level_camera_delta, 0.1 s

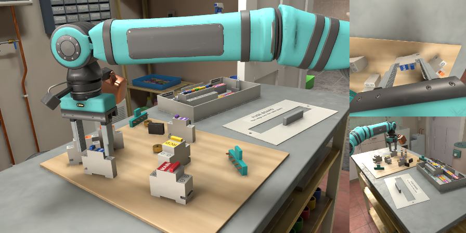R -193 299 623, 0 100 0, -93 0 37, 61. Base. Camera 377, -2 35 94, 100 6 0

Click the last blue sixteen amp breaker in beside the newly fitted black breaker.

R501511500 B500500500
